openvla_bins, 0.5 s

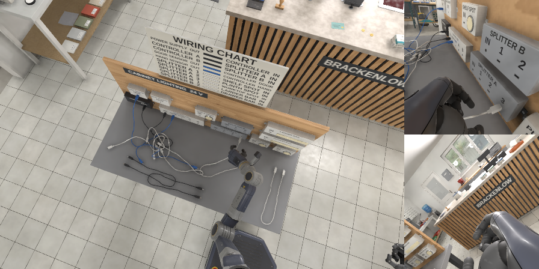R 846 522 1117, -76 -56 33, 64 -73 24, 18, tips 17 24 106, 17 71 108, 7 43 75, -10 40 66, -21 39 59. L 199 78 1338, 28 -31 91, 89 43 -13, 18, tips 15 -24 124, 15 -71 125, 7 -43 69, -10 -41 61, -22 -40 55. Base. Camera 1402, 0 -31 -95

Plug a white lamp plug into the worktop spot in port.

128 128 128 128 128 128 50 128 128 128 128 128 128 128 128 128 128 128 128 128 128 128 151 163 130 127 151 198 51 128 127 129 128 128 128 128 128 130 128 128 130 128 128 131 128 128 128
